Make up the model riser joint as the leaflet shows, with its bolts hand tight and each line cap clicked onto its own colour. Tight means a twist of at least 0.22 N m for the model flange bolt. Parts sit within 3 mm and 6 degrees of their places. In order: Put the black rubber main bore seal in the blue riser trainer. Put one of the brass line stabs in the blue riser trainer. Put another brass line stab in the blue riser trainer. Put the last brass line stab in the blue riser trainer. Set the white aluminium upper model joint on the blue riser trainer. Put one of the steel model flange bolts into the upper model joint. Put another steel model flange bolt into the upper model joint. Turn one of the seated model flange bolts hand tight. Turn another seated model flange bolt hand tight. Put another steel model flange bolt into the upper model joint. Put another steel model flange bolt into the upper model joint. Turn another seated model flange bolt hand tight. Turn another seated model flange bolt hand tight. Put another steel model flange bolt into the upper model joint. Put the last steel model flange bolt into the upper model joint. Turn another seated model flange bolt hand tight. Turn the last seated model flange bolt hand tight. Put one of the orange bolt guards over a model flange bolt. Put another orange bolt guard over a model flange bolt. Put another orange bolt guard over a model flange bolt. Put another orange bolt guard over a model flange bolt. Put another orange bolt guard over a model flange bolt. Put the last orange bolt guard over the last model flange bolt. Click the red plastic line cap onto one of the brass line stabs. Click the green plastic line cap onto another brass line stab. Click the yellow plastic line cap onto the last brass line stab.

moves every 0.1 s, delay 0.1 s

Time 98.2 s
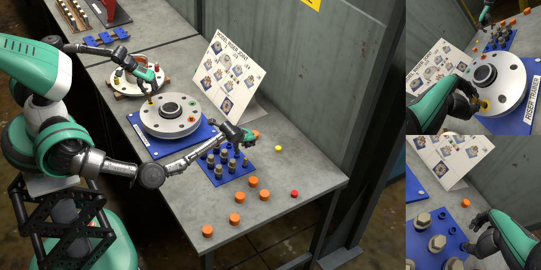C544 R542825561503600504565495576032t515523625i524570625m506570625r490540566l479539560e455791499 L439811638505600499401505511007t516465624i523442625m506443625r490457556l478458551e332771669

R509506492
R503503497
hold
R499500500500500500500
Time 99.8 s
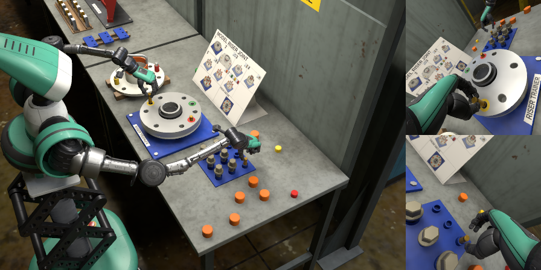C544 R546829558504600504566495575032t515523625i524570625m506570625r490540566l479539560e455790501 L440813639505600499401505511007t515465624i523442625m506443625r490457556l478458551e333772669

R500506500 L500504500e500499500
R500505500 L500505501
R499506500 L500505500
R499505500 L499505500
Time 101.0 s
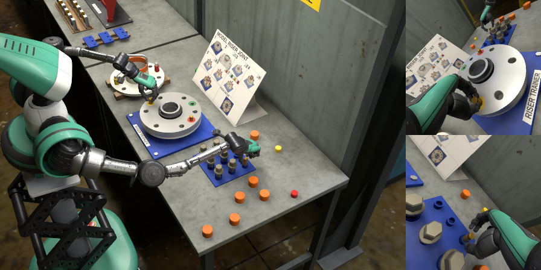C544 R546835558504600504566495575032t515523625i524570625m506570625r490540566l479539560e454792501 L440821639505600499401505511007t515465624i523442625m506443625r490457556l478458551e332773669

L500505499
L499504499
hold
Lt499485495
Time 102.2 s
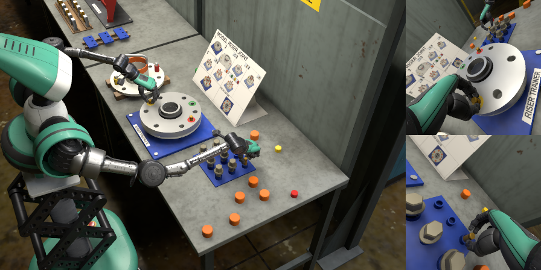C544 R546836558504600504566495575020t515530625i524565625m506564626r490540566l479539560e454792502 L440823639505600499401505511011t515467624i523441625m506442625r490457556l478458551e332773669

R500501500t500505500i500495500m500494500 L500497500t500507500i500493500m500490500r500502502l500501502
R500500500t500506500i500495500m500494500 L500494500t500509500i500491500m500489500r500501504l500501503
R500499500t499501499i500495500m500499499 L500491500t500507500r500502507l501502506
R500499500i500495500 L499491500i500496500l500501504
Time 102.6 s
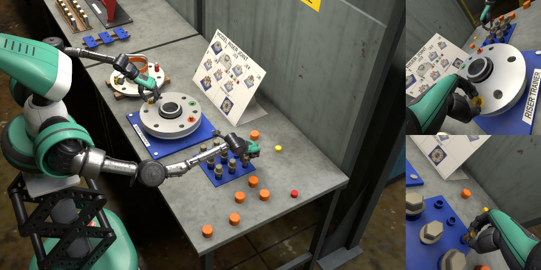C544 R546836558504600504566495575010t515534625i524560625m507558626r490540566l479539560e454792502 L440821639505600499401505511024t515473624i523434625m506433625r490458558l478459552e332773669

R500498500t500510497i499498499m499495498 L500490500r500500504l500500503
Rt502517495i499497498m499491497r500500497l500500498 L500488500r500500502l500500502
Rt502517495i499496498l501500497 L500487500r500500502
R500498500t502514496i499494498r500500497 L499488500
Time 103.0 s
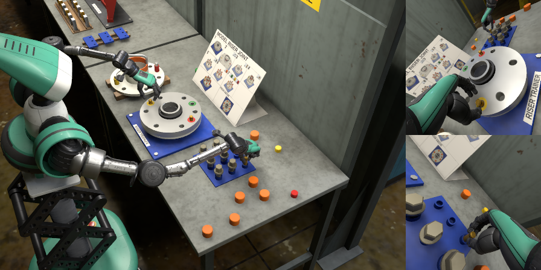C544 R546836558503600504566495575008t515535625i524559626m506558626r490540565l479539559e454792502 L440817639505600499401505511031t514477624i523430625m506429625r490459563l478460557e332772669

R500495500i498493498r500500497l501501497 L500490500r500500502l501500501
R500491500t501513496 L500493500r500501501
R498485502r500500497l500500498 L500496500r500501501
R495477507r500501497l500500498e503495494 Ll500501501
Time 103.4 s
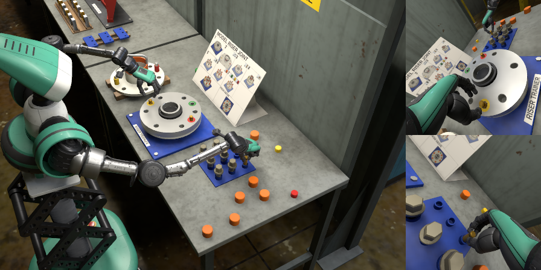C544 R546834558504600504566495575007t516536625i524559626m506557626r490540561l479540555e455792501 L440813639505600499401505511032t514477624i523430625m506429625r490459566l479460559e332771669

R488474516501499500500t501515495i498492497m500492496l500500498e502496495
R478477530501498500500t501517494i498491497m500491496r500501497l500501498e500501500
R472484538500497500500t501518493i498490496m500490495l500501498
R473491535m500490496r500501498
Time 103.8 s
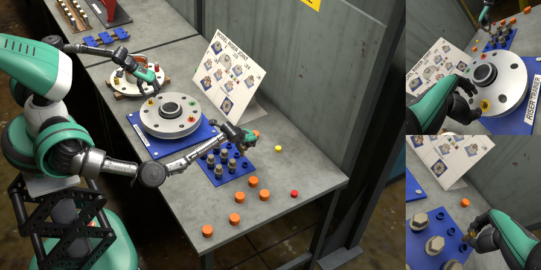C544 R541824565504600504565494576007t516536625i524559626m506557626r490541558l479540553e455791500 L440812639505600499401505511032t514477624i523430625m506429625r490460566l478461560e332771669

R480496527500498501500l500501499
R488501516r500502499 L500499499
R494503508
hold
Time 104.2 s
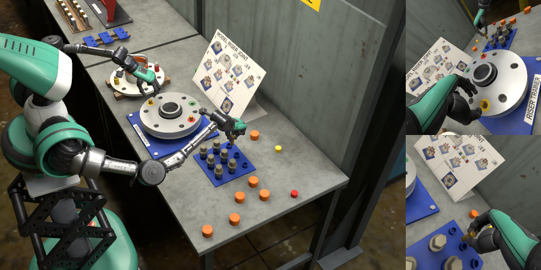C544 R532823577503600504562495578007t516536624i524558625m507557626r490542556l478541551e454793503 L440813639505600499401505511032t514477624i523430625m506429625r490460566l478461560e333771669

hold
R500500500
hold
Lt501501500i501498500
Lt500512502i501484501m500493501r500500503
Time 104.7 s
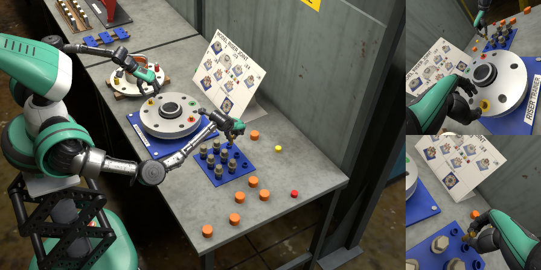C544 R531824578503600504562495578007t516536624i524558625m507557626r490543556l478541551e454793503 L440812639505600499401505511032t514477624i523430625m506429625r490460566l478461560e333771669

Lt499530500i500466497m500478500r499496520l501502509
Lt498547491i498451487m499454491r495464546l498486537
Lt499544484i497458482m498450483r495425540l493445543
Lt499529485r497420518l488419517
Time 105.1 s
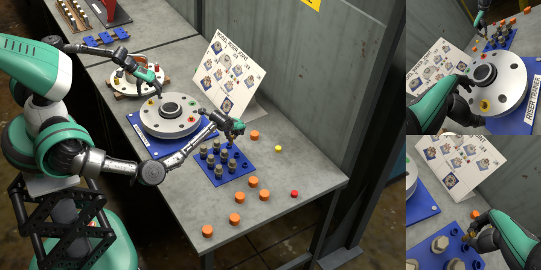C544 R531824578503600504562495578007t516536624i524558625m507557626r490543556l478541551e454793503 L440812639505600499401505511089t514505624i524397622m506406625r489455591l479463574e333771669

Lt499514489i499489492r501444493l490431489
Lt502506494m500495496r503478490l497465479
Lt502503496r502491494l502489489
R499497500 L499498502500499500500t502495504i500504504m500504504r501505505l504505505
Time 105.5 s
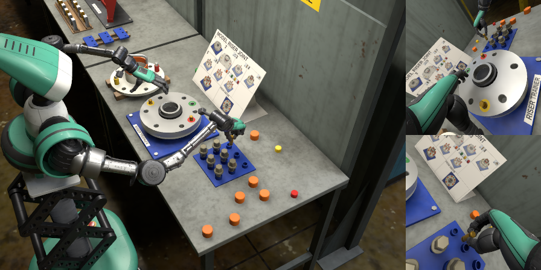C544 R531824578503600504562495578007t516536624i524558625m507557626r490543556l478541551e454793503 L440812639505600499401505511096t513535608i521371607m504371609r487373607l467380589e333771669

R499491502 L497495507500495500500t501488509i500510508m500510509r500510509l503507508
R496484507 L495491514500491500500t500488509i500512510m500511510r500512509l502508508
R490480514500499500500 L492489521500487501500t500490506i500513509m500512509r500512508l501509507
R484479521 L490488526500485501500t500495503i500513508m500513508r500512507l500511508
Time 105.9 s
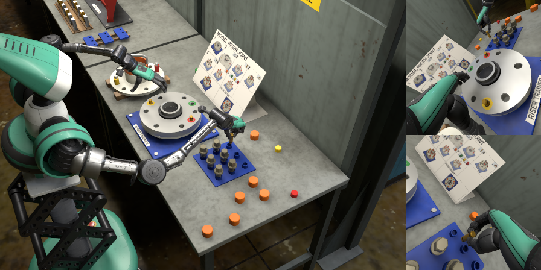C544 R531820579503600504562495578007t516536624i524558625m507557626r490543556l478541551e454792504 L439811642505600500400505504096t515526615i521379615m504379616r488380614l471384594e331770669

R481483525500498499500 L489489528500483501500t500497502i500513507m500513506r500511506l500510507
R480487528 L490490528500483500500t500497502i500511506m500513504r500511503l500510507
R479490528500498500500 L491490528501483500500t500496503i500511504m500512502r500511501l501508505
R479492528 L490490528501483501500t500492504i500509501m500510500r500512500
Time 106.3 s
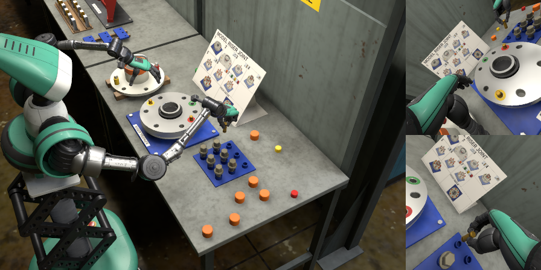C544 R523813589503600504561495579007t516536624i524558625m507557626r490543556l478541551e454791508 L435806653504600500402504481096t515520619i521394624m504395625r488395621l472397603e326769669

R479494528500498500500 L490491528500483501500t500492504i500510500m500512500r500513500l501505502
R479495528500498500500 L490491528500483501500t500488504i500510500m500512500r500513500l500508503
R478495529501498500500 L490491528500483501500t500489502i500512500m500512500r500513500l500508503e494494500
R479496529501498500500e498497515 L490491528500483501500t500491501i500512500m500512500r500512500l500508502
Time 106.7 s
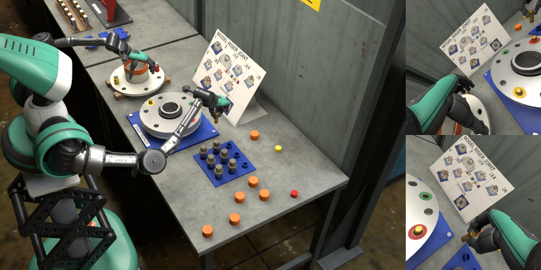C544 R515811601503600504558495581007t516536624i524558625m507557626r490543556l478541551e453790514 L430802665503600501410503457087t515511623i521408625m504410625r488411621l473405607e323767668

R479498528500498500500e497495516 L490491528500483501500t500490500i500511500m500506500r500505500l500508501
R479496528500498500500 L490491529500483501500t500489500i500505500m500505500r500504500l500506500
R478498528500498500500 L490492528500483500500t500489500i500504500m499503500l500505500
R478498529 L490492528500483500500t500489500l500504500
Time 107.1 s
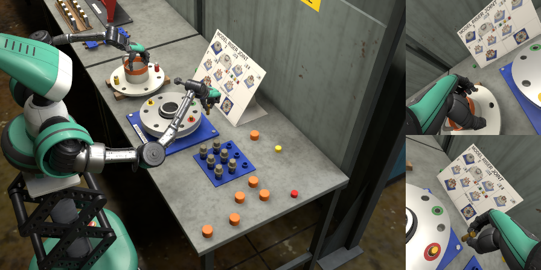C544 R506810613503600504556495583007t516536624i524558625m507557626r490543556l478541551e452789521 L426799677501600501424502436061t515497625i521421626m505420625r488421621l473416609e321765668

R479498529500498499500 L490492528500483501500t500494500i500501500m499500500
R479499529t500518494 L490492528500484501500i500503500m500502500l500502500
R479500528500498500500 L490492528500483501500i500501500m500501500
R479501526500498500500 L490493528500483500500t500499500m501500500
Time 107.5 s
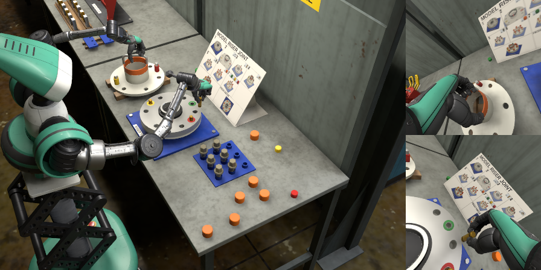C544 R497809626503600504554495584007t516536624i524558625m507557626r490543556l478541551e449787530 L422795689501600501442501419049t515487625i521423626m503422625r488423621l472420609e322765668

R483502522 L490494528500483500500t500492499i500503499m500502499
R488503516501499500500 L491495526500484500500t500496500i500499500m501500500
R492503510 L492497522500487501500
R496503505 L494499516500490501500m500499500
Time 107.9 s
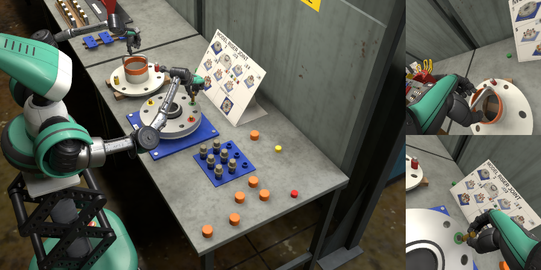C544 R490811635503600505552495585007t515536625i524558625m507557626r490543556l478541551e445786537 L417793701501600500464500407042t515482624i521426625m504424625r488423621l472421609e324764669

L496501510501493500500
L498502506
L499502502500499500500
hold
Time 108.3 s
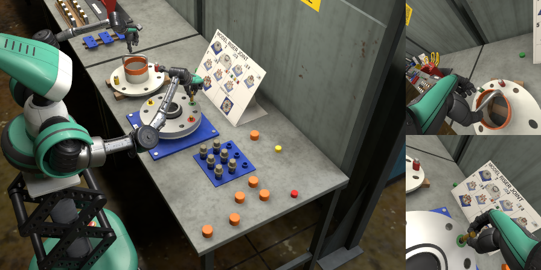C544 R489812637503600505552494585007t515536625i524558625m507557626r490543556l478541551e445786538 L416793706500600500474500404045t515483625i521423626m504423625r488423621l472421609e326765669

hold
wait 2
R499501500
R500503500 L500502500
R501504499 L500505499
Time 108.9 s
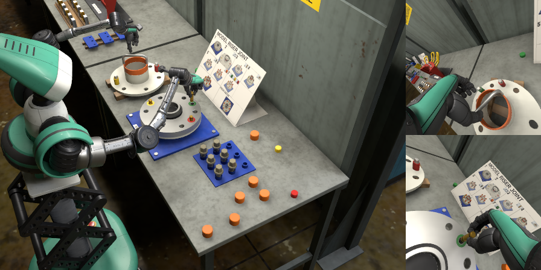C544 R489812637503600505552494585007t515536625i524558625m507557626r490543556l478541551e445786538 L416794706500600500474500403045t515483625i521423626m504423625r488423621l472421609e326765669

R501504499 L500506499
R501503500 L501505499
R501503500 L501505499
R501503500 L501505499
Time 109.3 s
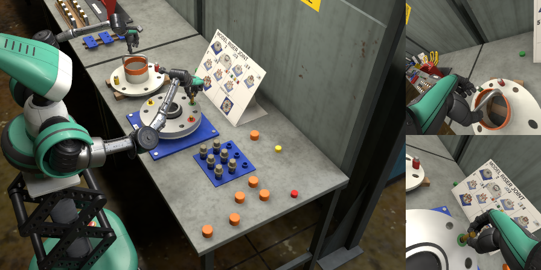C544 R489814637503600505552494585007t515536625i524558625m507557626r490543556l478541551e444787538 L416796706500600500474500403045t515483625i521423626m504423625r488423621l472421609e326765669

R501503499 L500505500
R500502499 L501505500
R500503499 L501505499
R500503500 L500505499
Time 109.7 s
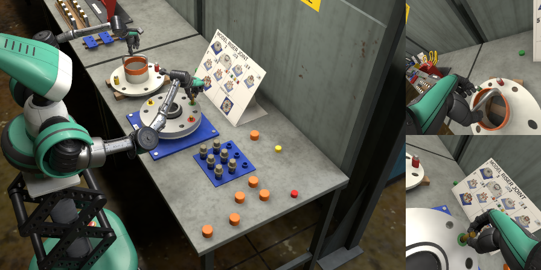C544 R489815637503600505552494585007t515536625i524558625m507557626r490543556l478541551e444788538 L416798706500600500474500403045t515483625i521423626m504423625r488423621l472421609e326766669

R500503500 L500505499
R499503500 L500506500
R500503500 L500506500500501500500
R500503500 L500505500
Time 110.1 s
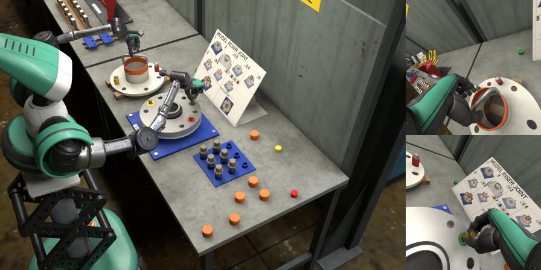C544 R489817637503600505552494585007t515536625i524558625m507557626r490543556l478541551e444788538 L417801706500600500474500403045t515483625i521423626m504423625r488423621l472421609e326766669

R500504500 L500505499
R499504500 L500505499
R499505500 L499506500
R500505500 L500506500
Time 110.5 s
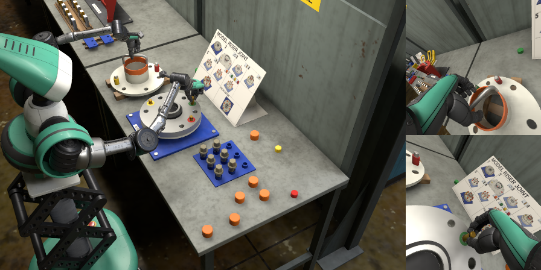C544 R489818637503600505552494585007t515536625i524558625m507557626r490543556l478541551e444789537 L417803706500600500473500404045t515483625i521423626m504423625r488423621l472421609e325767669

R500505499 L500505500
R500505499 L500503500
R500505500 L500502500
R499505500
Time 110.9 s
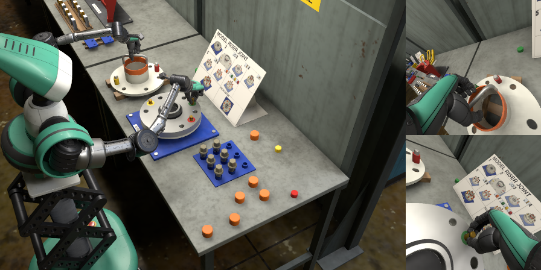C544 R489821637503600505552494585007t515536625i524558625m507557626r490543556l478541551e443790537 L417805706500600500473500404045t515483625i521423626m504423625r488423621l472421609e325767669

R499505500 L500501499
R500505500
R500504500
hold
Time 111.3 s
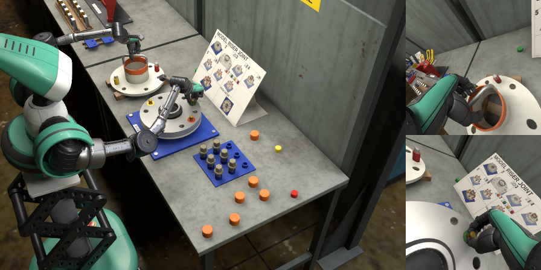C544 R489823637503600505552494585007t515535625i524558625m507557626r490543556l478541551e443791537 L417806706500600500473500404045t515483625i521423626m504423625r488423621l472421609e325767669

R500504500499500500500 L500500501
R500500500
R500500500500500500500 L501500500
hold
